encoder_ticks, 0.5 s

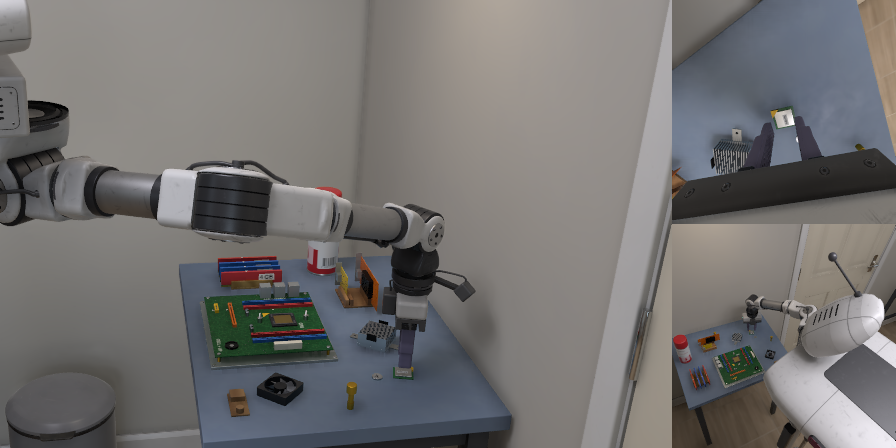R joints 60 99 -110 83 -78 72 50, 783 -212 37, -1 0 -100, -51 -86 0, 30. Torso joints 620. Base. Camera 99 -1207 725, 44 82 -36, 89 -46 6
2729,3175,798,2988,1163,2869,2616,30,620,0,0,2048

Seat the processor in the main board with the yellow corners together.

2726,3157,780,2989,1141,2844,2619,30,620,0,0,2048
